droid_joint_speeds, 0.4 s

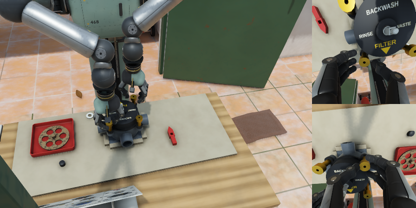R joints 117 12 -122 92 -63 26 -101, 552 -61 156, -1 -1 -100, -1 -100 1, 21, tips 0 -18 144, 23 12 144, 0 21 146, -23 11 144. L joints 127 14 -125 119 -52 21 -98, 433 57 157, -1 0 -100, -32 -95 1, 37, tips 0 29 145, 23 -26 146, 0 -27 147, -23 -26 146. Torso joints 728. Base. Camera 1189 -75 930, -65 20 -73, 25 97 4

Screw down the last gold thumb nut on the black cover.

[-0.17, 0.10, 0.26, -0.03, -0.25, -0.16, 2.08, 0.95, 0.000, -0.015, 0.006, 0.000, 0.010, 0.006, 0.000, 0.011, 0.006, 0.000, 0.008, 0.002, -0.16, 0.10, 0.20, 0.00, -0.23, -0.10, 2.14, 0.71, 0.000, 0.000, 0.000, 0.000, 0.000, 0.000, 0.000, 0.000, 0.000, 0.000, 0.000, 0.000, 0.003, 0.000, 0.000, 0.000]
